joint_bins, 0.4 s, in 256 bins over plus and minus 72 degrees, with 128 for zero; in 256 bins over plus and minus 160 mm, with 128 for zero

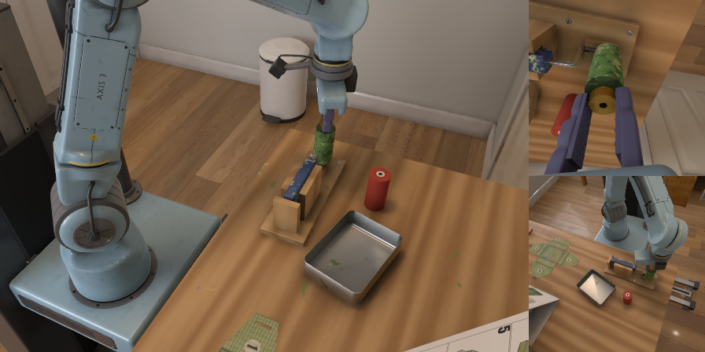R joints -47 13 -3 103 -20 75 0, 370 306 940, -1 -1 -100, -39 92 0, 23. Torso joints 346. Camera 559 -365 1419, -31 67 -67, 91 42 -1

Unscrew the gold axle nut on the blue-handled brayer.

138 126 140 131 125 127 53 0 128
